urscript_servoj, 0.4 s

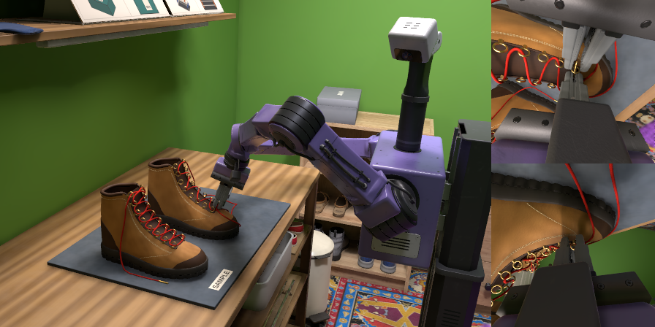R joints 75 31 108 92 -57 -64 138, 538 56 93, 6 80 -60, -93 -18 -33, 11. L joints 139 21 47 104 -49 -69 6, 529 93 100, 33 6 -94, -93 -18 -33, 3. Torso joints 602. Base. Camera 58 1267 671, 30 -89 -34, -94 -33 4
servoj([1.3062, 0.5496, 1.8928, 1.6103, -1.0009, -1.1122, 2.4020]) # right
rq_move(225) # right
servoj([2.4227, 0.3623, 0.8256, 1.8239, -0.8523, -1.2045, 0.1047]) # left
rq_move(247) # left
set_torso([0.602])
set_base([0.000, 0.000, 0.0000])

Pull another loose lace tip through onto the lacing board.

rq_move(255) # right
servoj([2.4223, 0.3623, 0.8259, 1.8229, -0.8514, -1.2052, 0.1037]) # left
rq_move(206) # left
set_base([0.000, 0.000, -0.0002])
